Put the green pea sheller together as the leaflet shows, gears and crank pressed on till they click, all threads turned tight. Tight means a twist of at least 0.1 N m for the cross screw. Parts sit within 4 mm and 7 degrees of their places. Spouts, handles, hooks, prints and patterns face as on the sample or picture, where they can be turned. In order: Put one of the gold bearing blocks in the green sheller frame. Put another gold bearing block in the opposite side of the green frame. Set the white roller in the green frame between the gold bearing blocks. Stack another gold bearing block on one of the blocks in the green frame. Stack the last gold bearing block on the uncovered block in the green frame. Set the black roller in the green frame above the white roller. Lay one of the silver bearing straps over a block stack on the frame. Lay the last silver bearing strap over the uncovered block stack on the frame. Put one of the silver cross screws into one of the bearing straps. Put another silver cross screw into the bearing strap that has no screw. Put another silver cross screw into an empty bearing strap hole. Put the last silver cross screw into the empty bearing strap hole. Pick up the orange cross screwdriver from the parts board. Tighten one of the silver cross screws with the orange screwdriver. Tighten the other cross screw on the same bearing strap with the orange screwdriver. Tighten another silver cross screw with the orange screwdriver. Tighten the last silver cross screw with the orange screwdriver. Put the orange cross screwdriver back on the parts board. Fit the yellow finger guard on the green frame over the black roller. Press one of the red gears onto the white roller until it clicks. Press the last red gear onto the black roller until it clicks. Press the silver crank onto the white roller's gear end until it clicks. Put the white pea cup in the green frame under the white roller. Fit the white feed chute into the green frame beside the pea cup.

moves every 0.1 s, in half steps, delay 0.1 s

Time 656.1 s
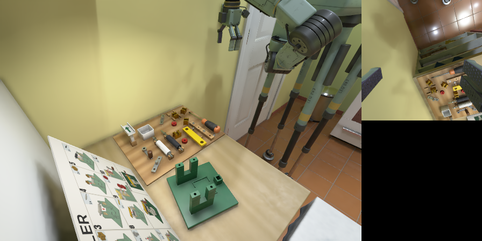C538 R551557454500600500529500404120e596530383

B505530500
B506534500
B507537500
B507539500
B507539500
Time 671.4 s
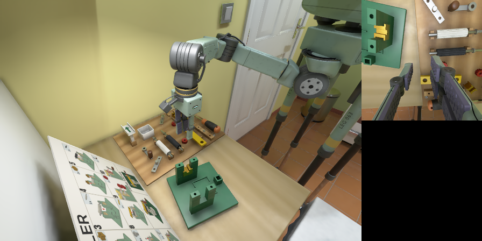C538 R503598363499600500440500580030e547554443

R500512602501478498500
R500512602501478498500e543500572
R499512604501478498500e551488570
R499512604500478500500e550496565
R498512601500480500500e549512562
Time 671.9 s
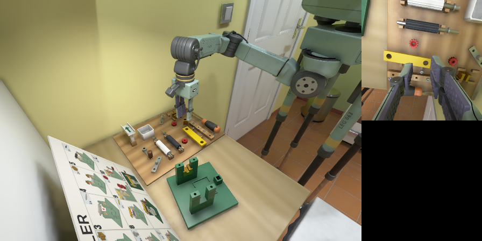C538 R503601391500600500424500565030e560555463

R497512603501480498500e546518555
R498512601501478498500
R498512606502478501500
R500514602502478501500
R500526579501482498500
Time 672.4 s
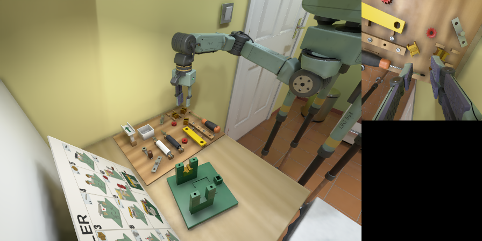C538 R502604420500600500413500549030e573560477

R498538557501488498500
R499542530500494500500
R501540510
R500524500
R500508500
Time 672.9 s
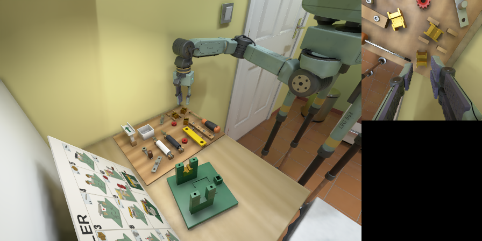C538 R503614430500600499409501541030e577565481

R500500500
hold
R500502500
R500512500
R500522500
R500528500
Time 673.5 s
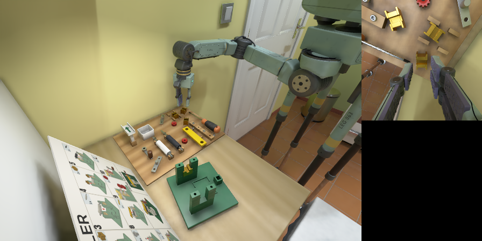C538 R502616430500600500409500541030e577567481

R501528498
R501526498
R500522500
R500512500
hold
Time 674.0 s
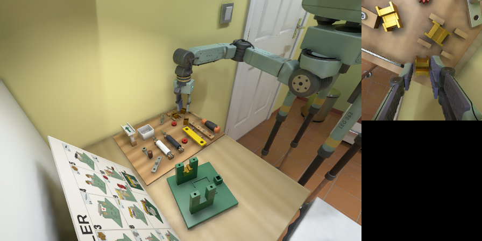C538 R503623430500600500409500541030e577570481

hold
R500500500500500500470
hold
hold
hold
hold
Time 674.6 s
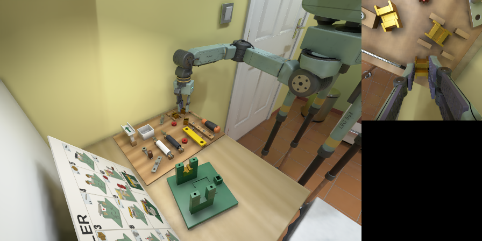C538 R503623430500600500409500541022e577570481

hold
hold
hold
R498478499
R500456493
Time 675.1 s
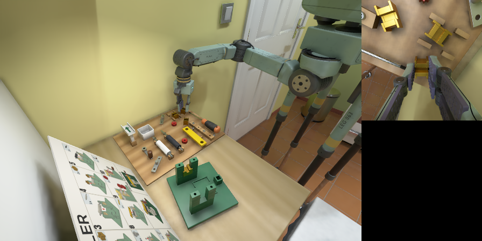C538 R503623430500600500409500541022e577569481

R503438472500504500500
R505436445500510500500
R508450416500514500500
R511468399500518500500
R510478394500518500500
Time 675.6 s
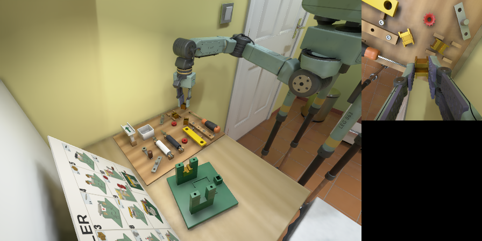C538 R504608416500600500413500549021e569560474

R511480392500518500500e451484450
R510480394500518500500
R510480394500518500500
R510480394500518500500
R510480397497518501500
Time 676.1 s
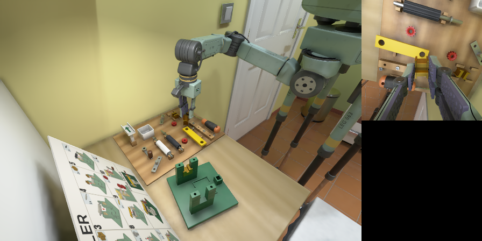C538 R507602384500600501424500565021e556554458

R509480396497518501500
R510480397500518500500
R511480392500518500500
R511480392499518502500
R510480397499518502500
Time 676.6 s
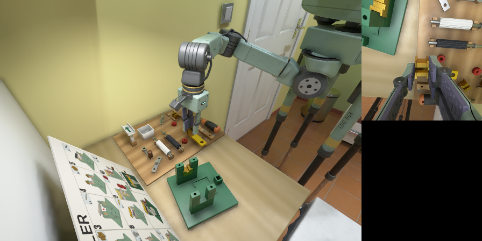C538 R509597357500600501435500576021e546548435

R510480397499518502500
R510480394497518501500
R509480396499518502500
R510478394499518502500
R512482398499518502500
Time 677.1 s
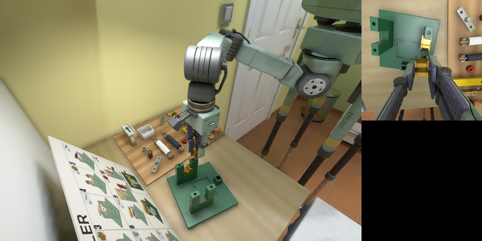C538 R511592328500600501449499586021e542544409

R509496410499516502500
R506512427499512502500
R504528458498508499500
R501536487
R498524499
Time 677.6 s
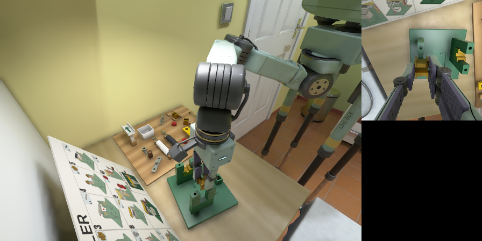C538 R513594309500600500460500592021e542546393

hold
hold
hold
R500502500
R500504500
R500508500
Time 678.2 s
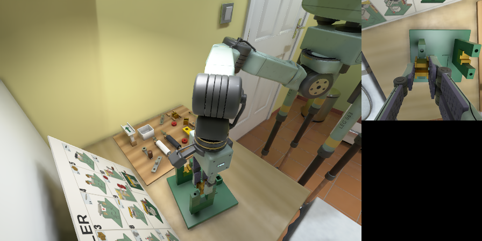C538 R513597309500600500460500592021e542547394

R500510500
R500510500
R500510500
R500512500
R500512500
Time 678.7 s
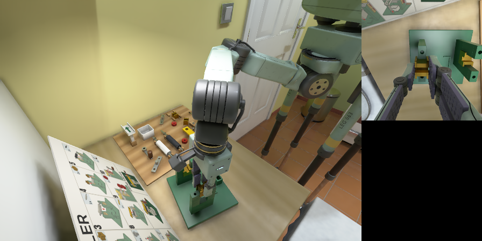C538 R513600309500600500460500592021e541548394

R500510500
R500510500
R500510500
R500510500
R500510500
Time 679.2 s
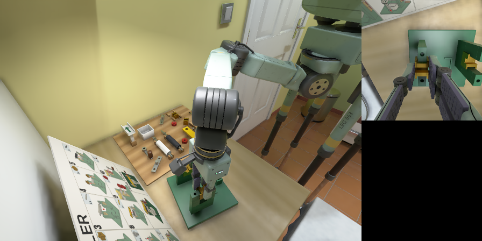C538 R513603308500600500460500592021e541550394

R500510500
R500510500
R500510500
R500510500
R500512500
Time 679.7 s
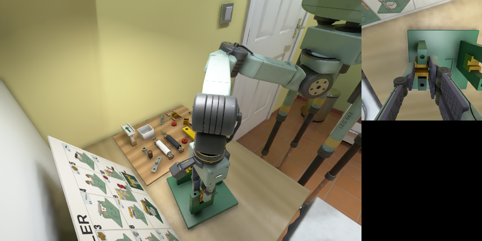C538 R513606308500600500460500592021e540551395

R500512500
R500510500
R500510500
R500512500
R500512500
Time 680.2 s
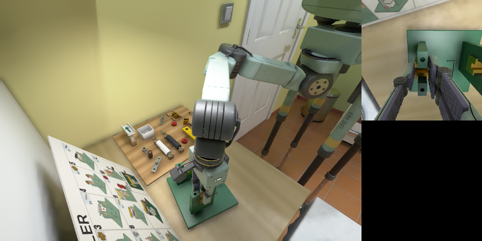C538 R513609308500600500460500592021e540552395

R500510500
R500508500
hold
hold
R500502500500500500512
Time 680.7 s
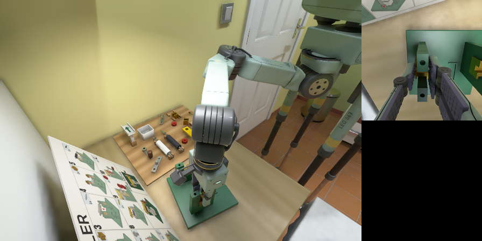C538 R513611308500600500460500592021e540553395

hold
hold
hold
hold
hold
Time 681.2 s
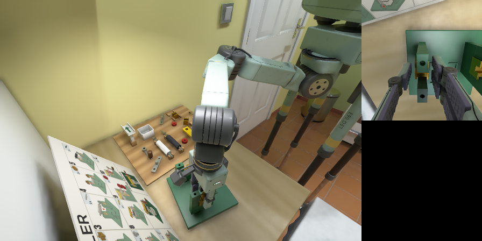C538 R513611308500600500460500592034e539553395

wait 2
R500480500
R500458500
R498434503500502500500
R495426513500508500500
R479444539500526500500
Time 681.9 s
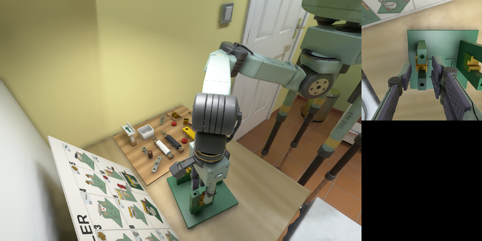C538 R513600309500600500461500592034e541547395

R462478568500544500500
R450498584501556498500e497498563
R449508586501558498500
R452512585500556500500
R451512587500558500500
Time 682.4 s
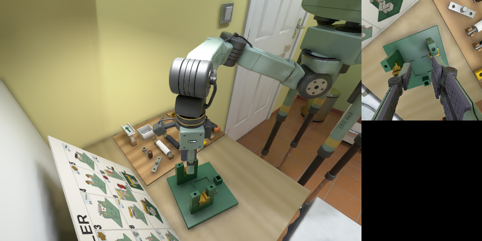C538 R500597331500600500511500599034e541545411

R451510587500556500500
R450510589502558501500
R451510587502558501500
R451512582500556500500
R456524574500550500500
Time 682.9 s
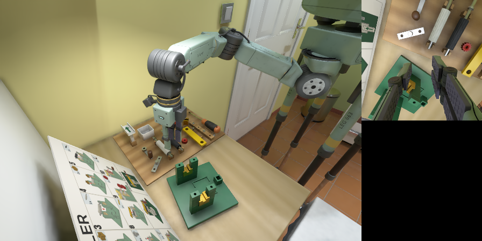C538 R488599353500600500557500582034e544545425

R465536563500540500500
R476546544502528501500
R486552524502516501500
R495548509500506500500
R499538502
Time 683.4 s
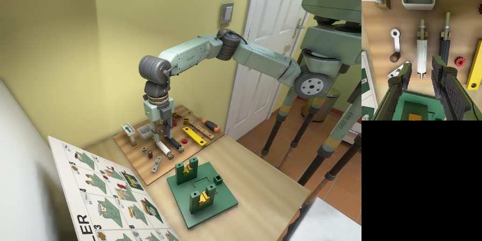C538 R481612366500600500579500562034e543550431

R500520500
hold
hold
hold
R501512498
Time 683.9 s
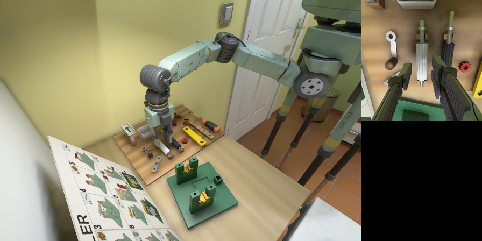C538 R481614366500600500578500562034e543551431

R501524498
R500530500
R500528500
R500526500
R500522500
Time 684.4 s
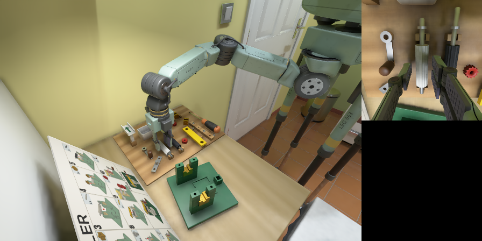C538 R481622365500600500578500562034e542554432

R500512500
hold
hold
R500500500500500500466
hold
hold
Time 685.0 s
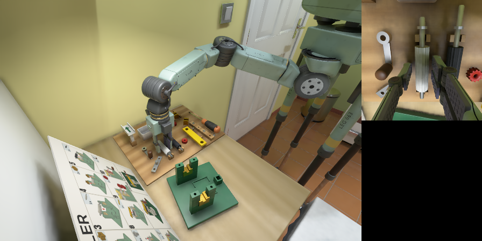C538 R481623365500600500578500562028e542555432

hold
hold
hold
hold
hold
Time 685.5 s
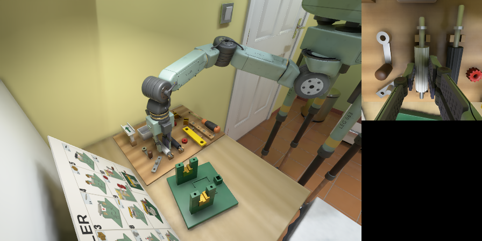C538 R481623365500600500578500562021e542555432

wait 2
R501478498
R502454497
R509432485500502500500
R519422467500506500500
R533430445500510500500
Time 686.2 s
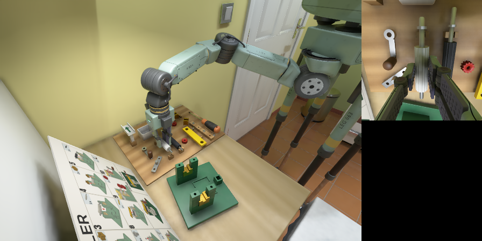C538 R483612363500600500579500561021e544548429

R544444426501512498500
R550456416501512498500
R551460414500514500500e494492452
R551464419500514500500e491506453
R552464417500514500500e495496446
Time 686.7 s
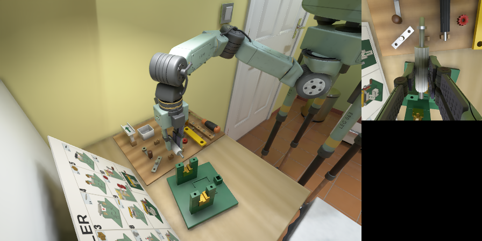C538 R495598342500600500586500551021e543544417

R551468414500514500500
R549478418500512500500
R537508438498510499500
R524536460498506499500
R511546481
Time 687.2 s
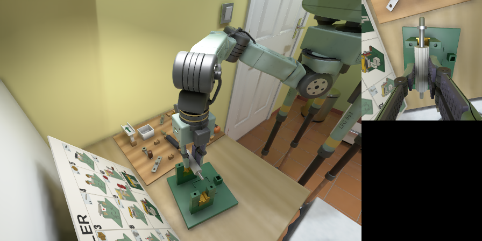C538 R507595322500600500591500541021e542543404

R503540495500502500500
R500524500
hold
hold
hold
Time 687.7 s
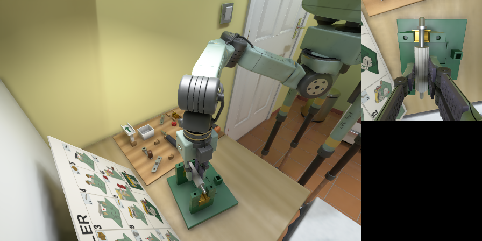C538 R508602320500600500592500540021e541545404

hold
R500508500
R500516500
R500520500
R502518501
R502512501
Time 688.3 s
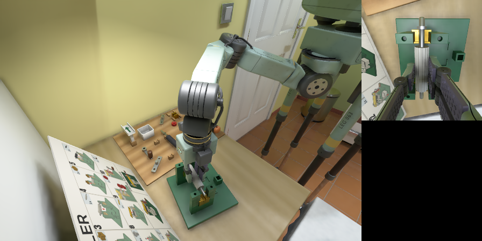C538 R508606320500600500592500540021e541547404

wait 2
R500498500
hold
R500500500
R500502500
R500506500
R500510500
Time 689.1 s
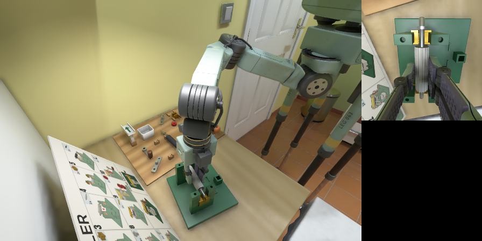C538 R508607320500600500592500540021e541547404

R500510500
R500510500
R500508500
R500508500
R500508500
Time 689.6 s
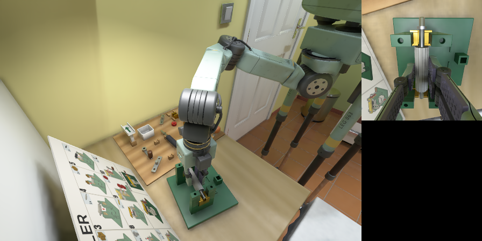C538 R508609320500600500592500540021e540548404

R500508500
R500506500
hold
hold
hold
R500500500500500500513
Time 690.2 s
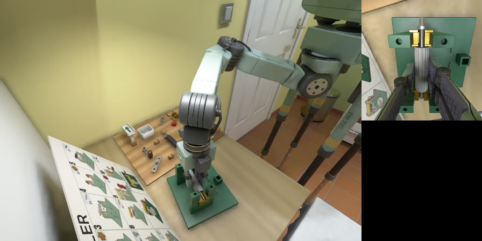C538 R508611320500600500592500540021e540549405

hold
hold
hold
hold
hold
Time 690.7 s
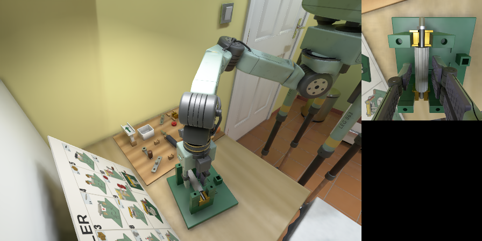C538 R508611320500600500592500540034e540549405

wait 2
R500480500
R499456502500498500493
R499428506499494502500
R498420515500484500500
R494448538500464500500
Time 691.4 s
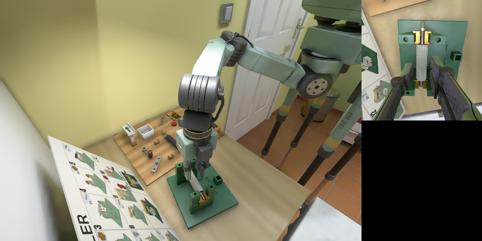C538 R508598322500600500589500546027e542543405

R489484561500444500500
R488504572500436500500
R488508572501434498500
R489508570501434498500
R488510567500434500500
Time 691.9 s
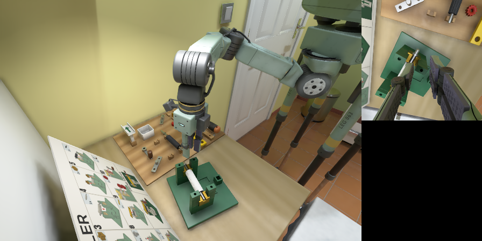C538 R505596340500600500549500587027e543545422

R487510569500432500500
R489508570500434500500
R488508572502434501500e509524555
R489508570503432499500
R487508569501432498500
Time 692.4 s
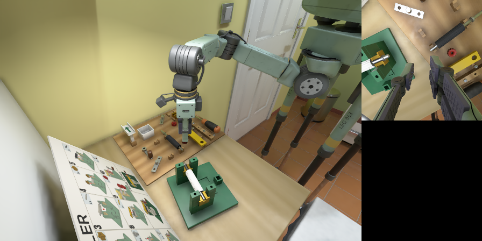C538 R501599361500600500480500598027e546551438

R487508569500434500500
R489508570500434500500
R490508568500434500500
R489508570500432500500
R488508572502432501500
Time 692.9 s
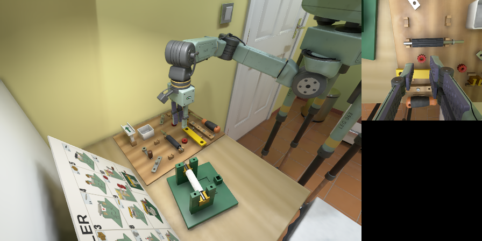C538 R498601379500600499430500572027e551557451

R488508572503432499500e526494539
R489508570501432498500e529490538
R489508570500432500500
R486508571500432500500
R486508571500432500500
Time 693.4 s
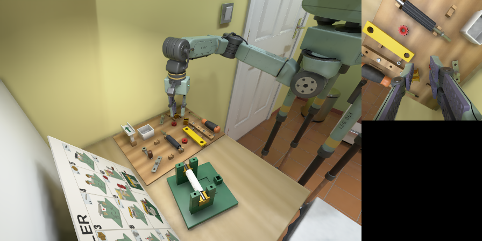C538 R495603398500600500401500516027e558558462

R489508570502432501500
R489508570502432501500
R489510566500436500500e527488525
R490522557500446500500e523494523
R492534544502458501500e515512518
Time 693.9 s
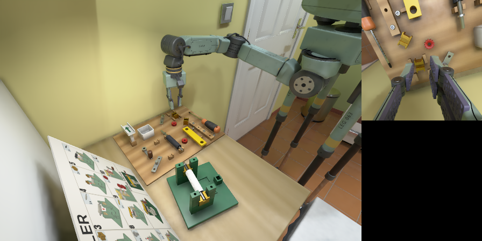C538 R492606417500600500410500457027e564560470

R496544523500476500500
R498540508
R501522503
R500506500
hold
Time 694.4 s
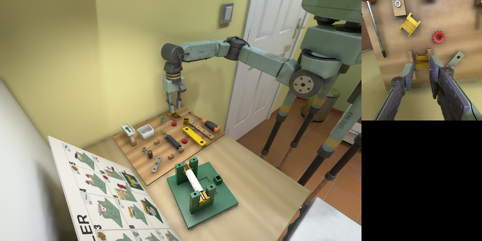C538 R491614420500600499415500448027e565564472

hold
R501512498
R501524498
R498530499
R498528499
R500524500
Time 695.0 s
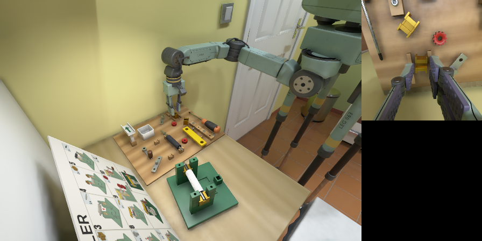C538 R491619420500600499415500448027e565567472

R500522500
R500514500
hold
hold
R500498500500500500473
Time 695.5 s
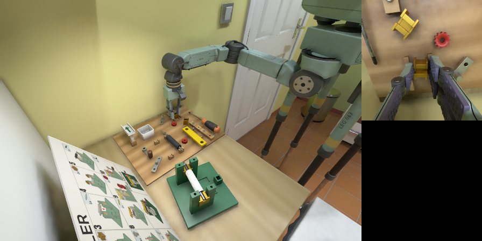C538 R491623420500600500415500448027e565568472

hold
hold
hold
hold
hold
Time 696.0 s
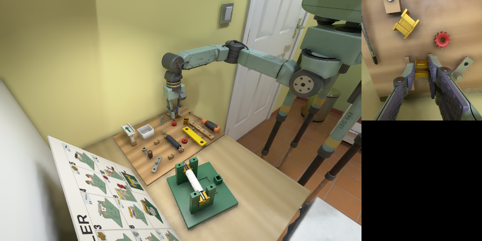C538 R491623420500600500415500448022e565568472

hold
hold
R500482500
R500460496500498500500
R503440476500490500500
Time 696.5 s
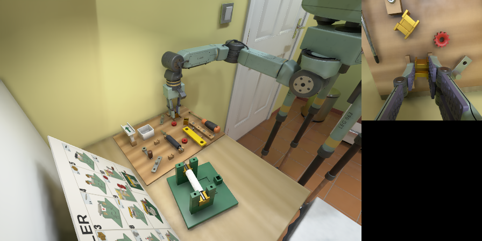C538 R491617419500600500416500446022e565566472

R506432455500480500500
R510446432500468500500
R513462412500458500500
R514472402500454500500
R513474403500454500500
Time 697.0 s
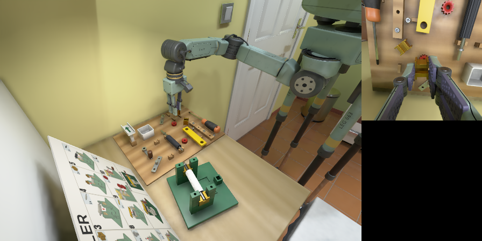C538 R494606399500600500436500423022e558559462

R513474403500454500500
R513474403500454500500
R513476400500454500500
R512476402500456500500
R514474406500456500500
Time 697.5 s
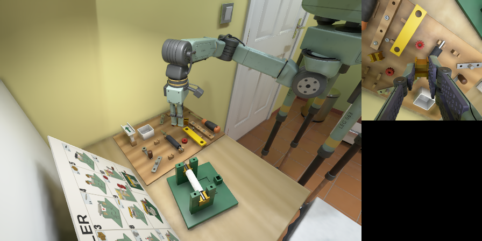C538 R497599373500600500474500403022e548556445

R513472403500454500500
R514474402500454500500
R513476403497456501500
R512474405497456501500
R513478408500456500500
